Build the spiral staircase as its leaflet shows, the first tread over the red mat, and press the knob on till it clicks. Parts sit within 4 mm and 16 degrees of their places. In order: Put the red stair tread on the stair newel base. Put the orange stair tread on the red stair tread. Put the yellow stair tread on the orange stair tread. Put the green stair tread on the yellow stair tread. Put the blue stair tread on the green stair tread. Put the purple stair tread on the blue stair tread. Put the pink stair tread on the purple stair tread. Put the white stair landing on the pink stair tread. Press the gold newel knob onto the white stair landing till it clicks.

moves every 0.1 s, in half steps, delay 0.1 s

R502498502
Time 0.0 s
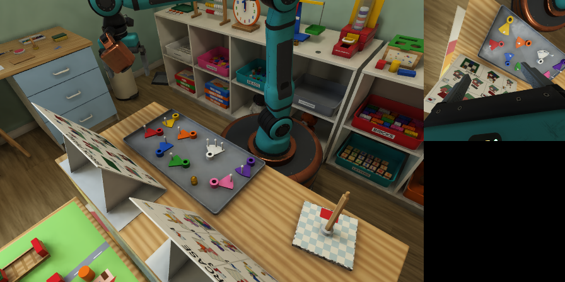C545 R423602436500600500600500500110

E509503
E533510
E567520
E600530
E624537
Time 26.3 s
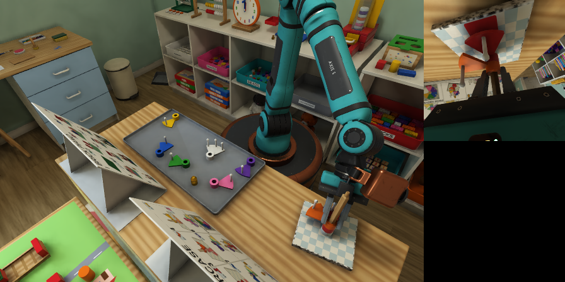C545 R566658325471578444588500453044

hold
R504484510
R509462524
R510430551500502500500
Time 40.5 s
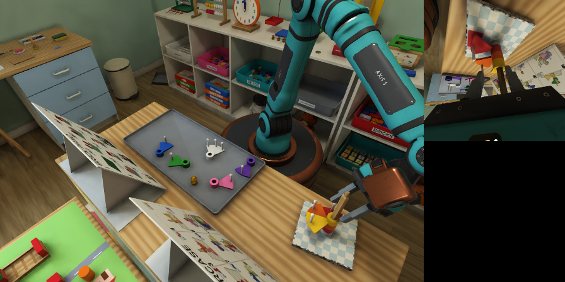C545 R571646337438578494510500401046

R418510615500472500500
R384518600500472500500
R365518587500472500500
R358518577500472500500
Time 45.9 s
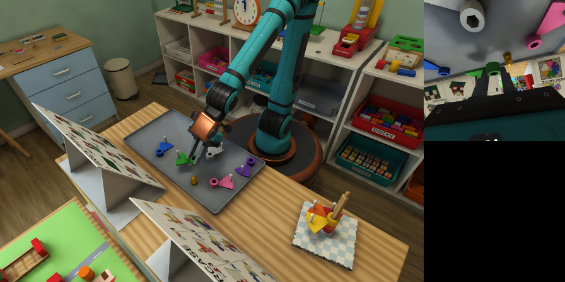C545 R476656383456577453574501433026

R629438415498442499500
R630434417498442499500
R629430420497442497500
R628428420499442496500
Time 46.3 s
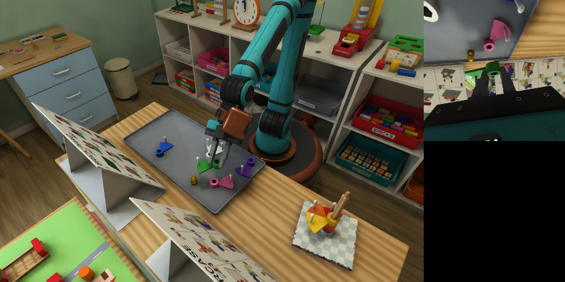C545 R500644368475577441593502463026

R626426421500442497500
R627428424499442498500
R627428424499442498500
R628430425499442498500
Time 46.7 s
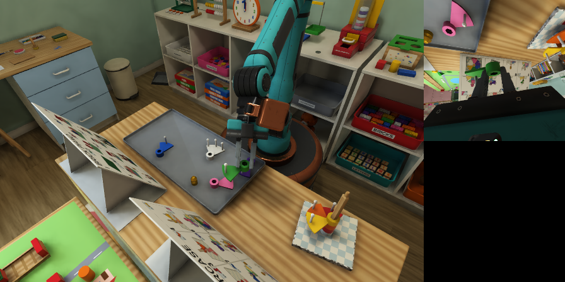C545 R517634356493577437599501490026

R628432423499442498500
R630438422499442498500
R630444423499442496500
R631450422500444496500
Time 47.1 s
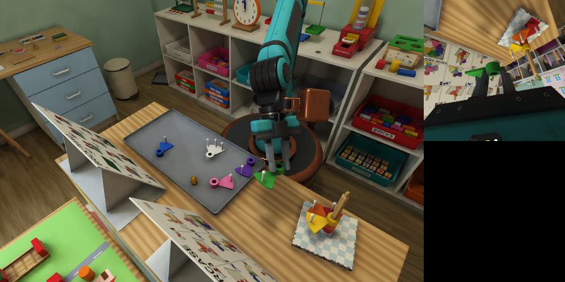C545 R541623342515577438597501526026

R628458423498448498500
R619470429498458498500
R603480437498468498500
R579490452500478498500
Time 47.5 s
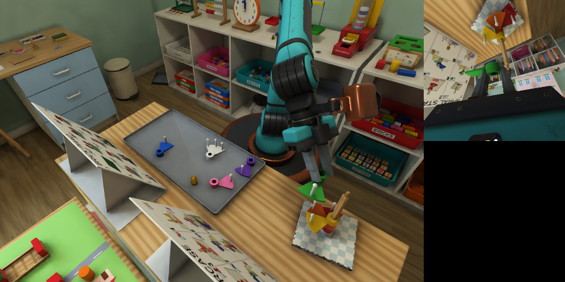C545 R559617331530577444588501547026

R558496467
R533500480
hold
hold
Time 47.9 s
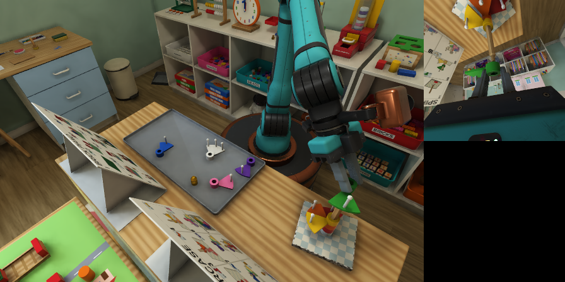C545 R568617325534577446584500554026

R502498501
hold
hold
R499510502
R501522503
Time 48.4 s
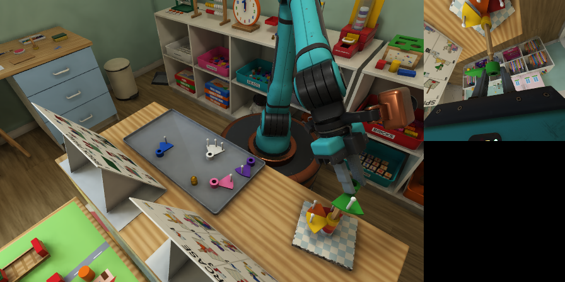C545 R568618325534577446584500554026

R502532501
R502534501
R499538502
R499544502
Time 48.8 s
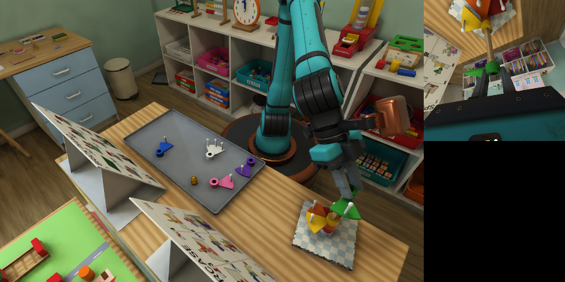C545 R568624325534577446584500554026

R499564502
R499582502
R499596502
R499596502
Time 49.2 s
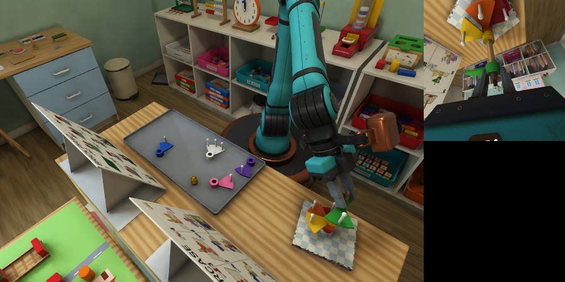C545 R568638325535577446584500554026

R501580503
R501562503
R501536503
hold
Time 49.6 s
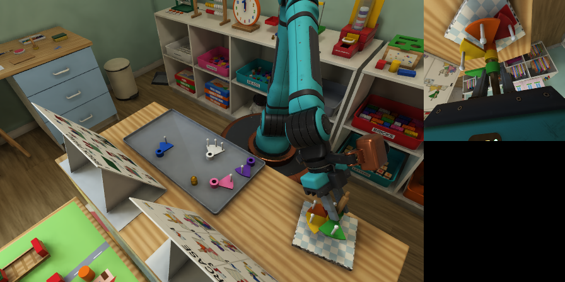C545 R568648325534577446584500554026

hold
R499498502
hold
hold
R499498502500500500520
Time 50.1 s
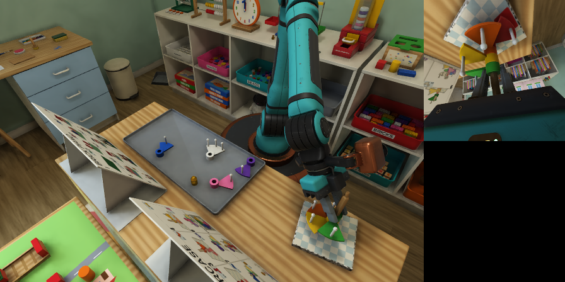C545 R568648325534577446584500554026

hold
hold
hold
R492488512
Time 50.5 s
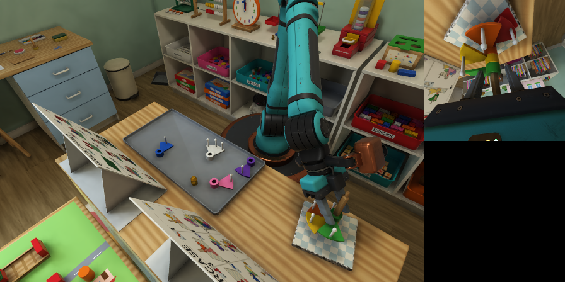C545 R568648325534577446584500554046

R475472532
R444460558498498499500
R413462584500496500500
R385476600500496500500
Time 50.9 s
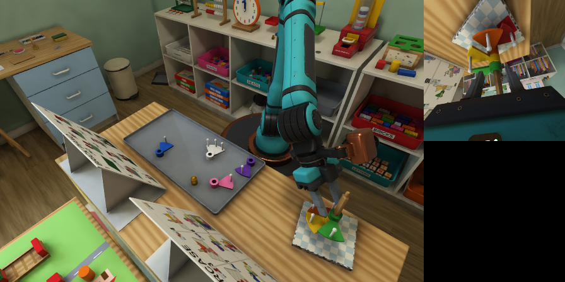C545 R558643335535577446584500555046

R371494606500496500500
R364506605500496500500
R362516603502496501500
R359518601501496503500
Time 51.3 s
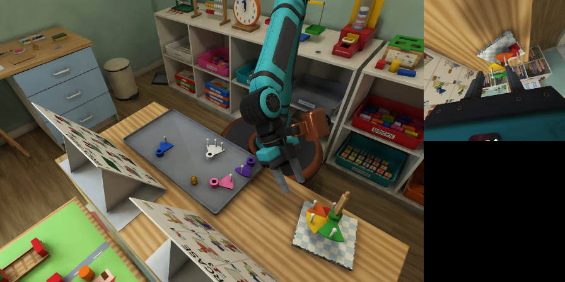C545 R539643350537576446582500557046

R356522599501496503500
R356522599
R354522596502496501500
R354522595
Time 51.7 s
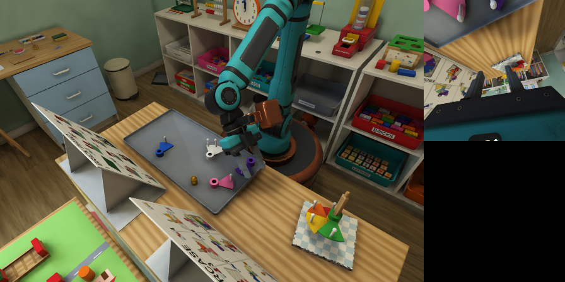C545 R515647366538576447581500559046

R352522594
R353520593502498501500
R352518593502496501500
R352518592
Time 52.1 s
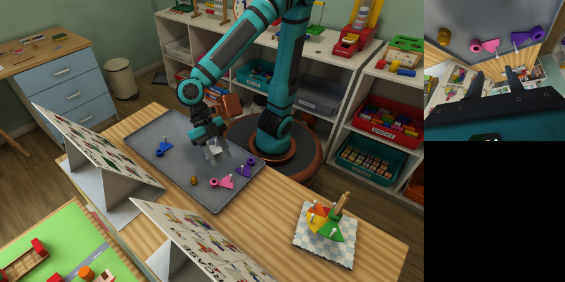C545 R488650383539576448580500560046

R351516591502496501500
R350514592
R351514592502496501500
R353516592502496501500
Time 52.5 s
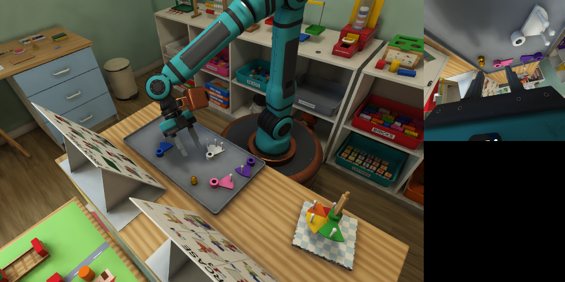C545 R467653396540576449579500562046

R353514589502494501500
R363516584
R377516574502496501500
R403518559501496503500
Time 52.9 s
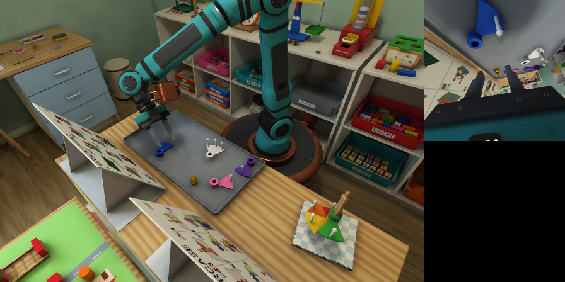C545 R444655409542576450577500564046

R431520541
R456518524
R479510512500498500500
R491504505
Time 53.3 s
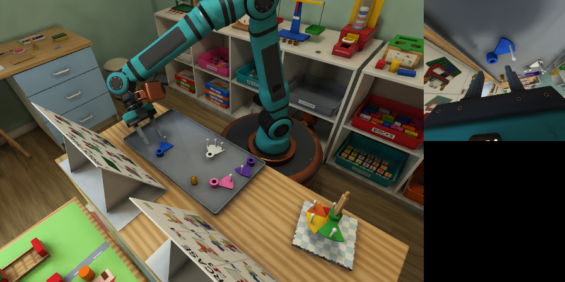C545 R434658414542576450576500565046

R498500504500500500500
hold
hold
R511512492
R518528482
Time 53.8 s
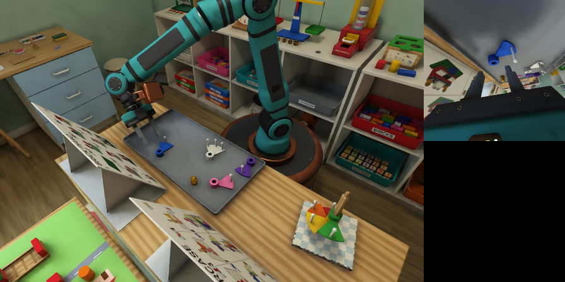C545 R434659415542576450576500565046

R526540473
R527544471
R526540473
R524534478
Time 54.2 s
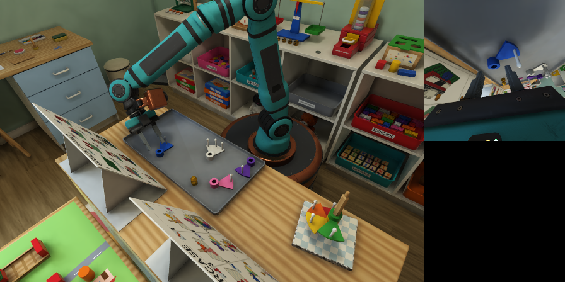C545 R438666410542576451576500565046

R516520485
hold
hold
hold
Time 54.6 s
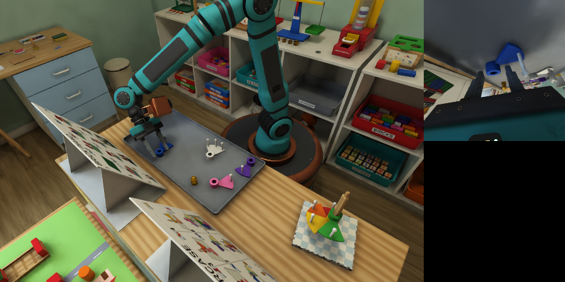C545 R440669408542576451576500565046

hold
R501498503500500500460
R501498503500500500460
R501498503500500500462
hold
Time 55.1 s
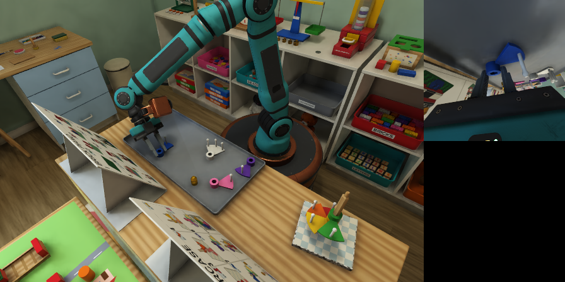C545 R440669408542576451576500565026

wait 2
R512472493500506500500
R528448482500514500500
R557428463500530500500
R581426446499544502500
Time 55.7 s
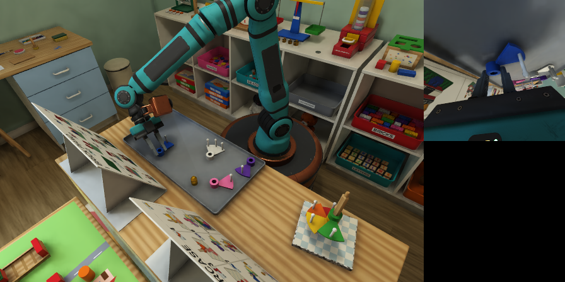C545 R442665406540576449579500562026

R600434432499554502500
R610442426497560501500
R614448424498562500500
R614452423498562500500
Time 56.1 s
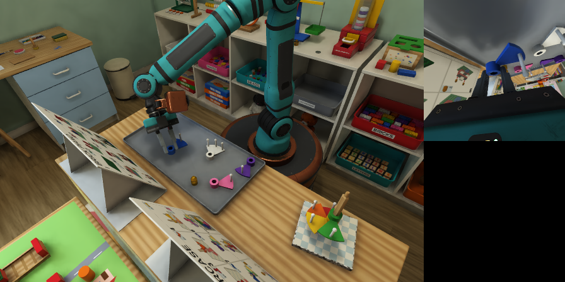C545 R460654393520577439595500531026

R614452424498562500500
R616452426496560500500
R614450427496558500500
R610450431496556501500
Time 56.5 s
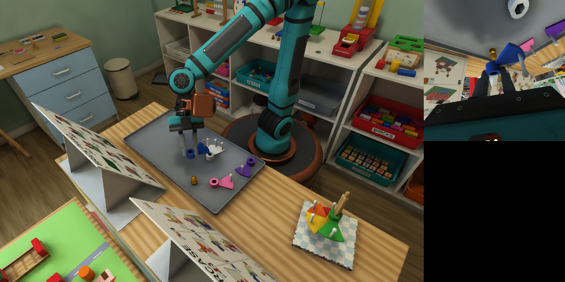C545 R479646380498577436600500497026

R600450436496552501500
R589454443496546501500
R582456449496540502500
R578458451498538501500
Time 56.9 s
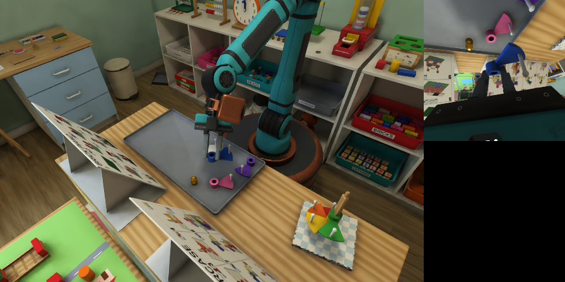C545 R492640371482577438596500472026

R576460452497538499500
R575462454497538500500
R575460453497538500500
R578458452497540500500
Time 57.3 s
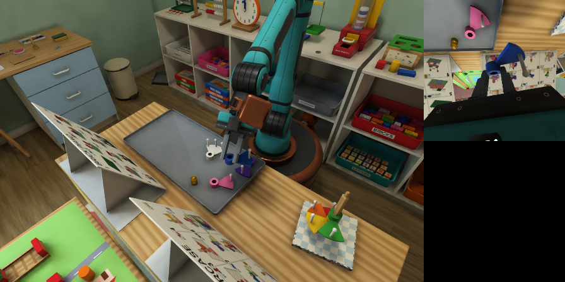C545 R506633362467576444586501450026

R580458449499542499500
R587458446498548499500
R597454441498552499500
R606452436499558502500
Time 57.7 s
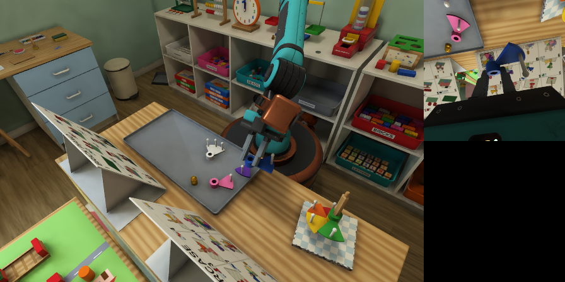C545 R518628355456576453573500432026

R611454434499562502500
R613458434499564502500
R613462435500564500500
R614468435500564500500
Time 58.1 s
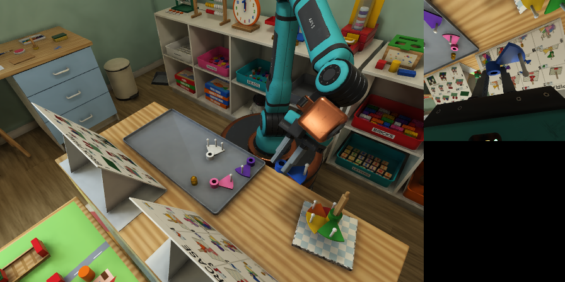C545 R536620344442576470546500411026

R615474434500562500500
R609482439500554500500
R598490444500544500500
R579498456502530498500
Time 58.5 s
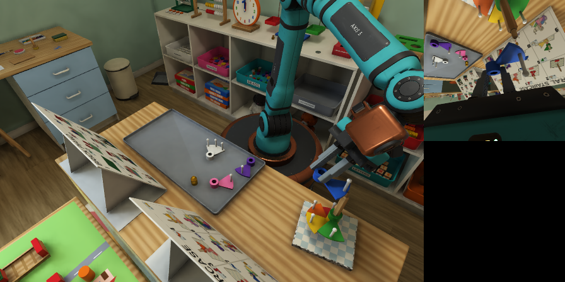C545 R557616332435575492511499401026

R558502468502518498500
R535504481
hold
hold
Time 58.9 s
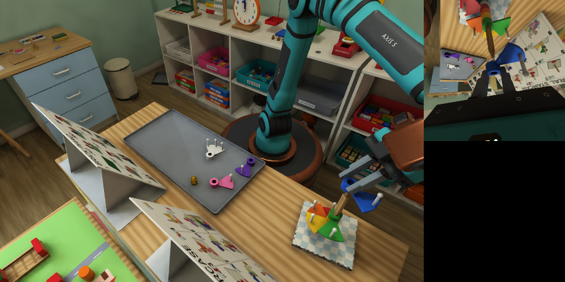C545 R564617327435576498503500400026

hold
hold
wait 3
R496498501
hold
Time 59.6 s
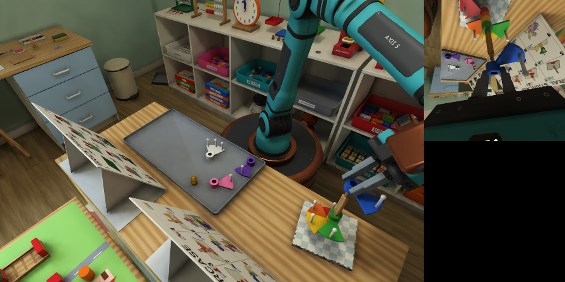C545 R565617327435576498503500400026

hold
R499496502
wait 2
R499508502
R499520502
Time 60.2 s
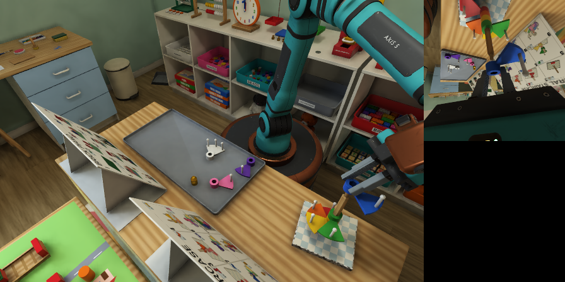C545 R564617327435576498503500400026

R499528502
R499532502
R499532502
R499534502
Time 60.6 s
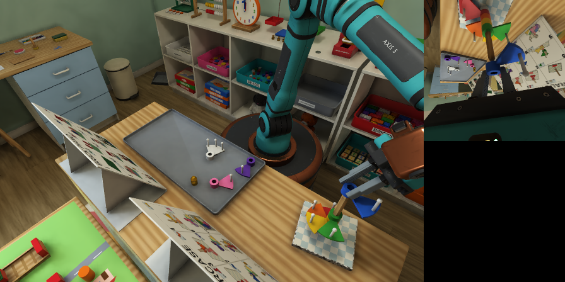C545 R564622327435576498503500400026

R499548502
R499564502
R499576502
R499580502
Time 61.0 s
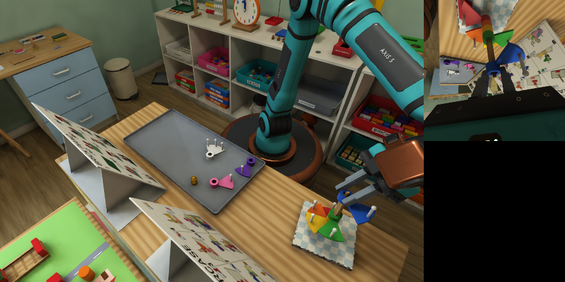C545 R564632327435576498503500400026

R499568504
R500554502
R499532502
hold
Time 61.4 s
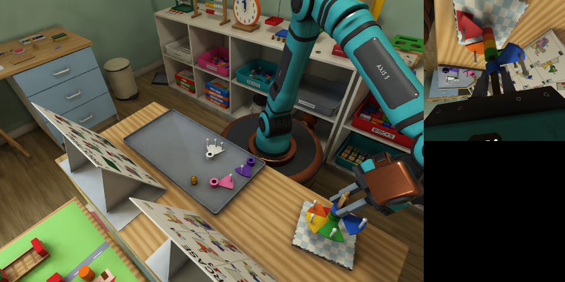C545 R564642327435576498503500400026

hold
hold
R499498502500500500520
hold
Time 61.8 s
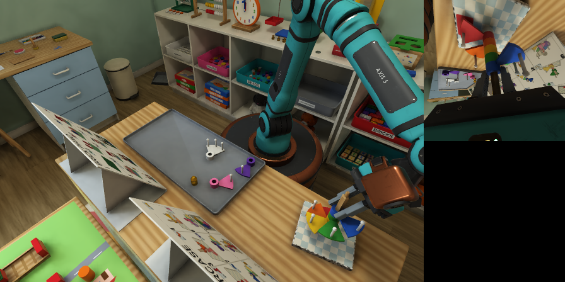C545 R564643327435576498503500400026

hold
R500496502
R503494503
R523476511
